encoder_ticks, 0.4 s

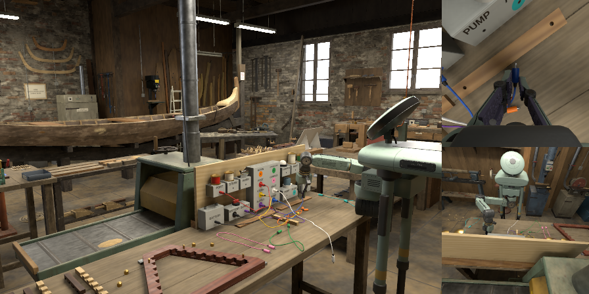R joints 75 102 -78 108 93 -94 71, 704 -181 69, 18 -14 -97, -60 -80 0, 13. Torso joints 588. Base. Camera -392 1554 698, 71 -68 -16, -70 -72 -2
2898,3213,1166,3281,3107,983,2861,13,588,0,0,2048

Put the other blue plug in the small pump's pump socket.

2874,3168,1174,3188,3104,1020,2439,7,587,0,0,2048
